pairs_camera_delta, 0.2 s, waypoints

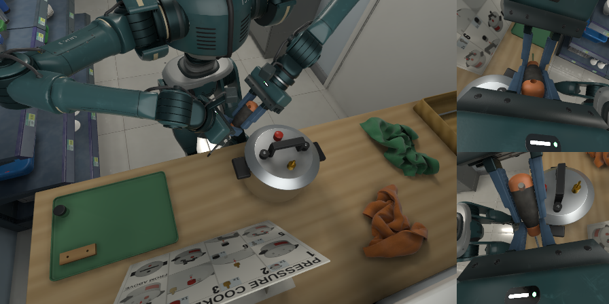R 13 -66 606, 54 7 84, 52 76 -40, 26. L 34 -86 595, -62 65 43, -51 -75 41, 33. Base. Camera 1552, 7 -51 -86

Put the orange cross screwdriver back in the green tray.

R: position x=-1 y=+0 z=-1 rotation rx=-0.2 ry=+0.4 rz=+0.0 grip=-26 | L: position x=+0 y=+0 z=+0 rotation rx=-0.1 ry=+0.1 rz=-0.1 grip=+15 | base forward=+0 left=+0 turn_left=+0.0
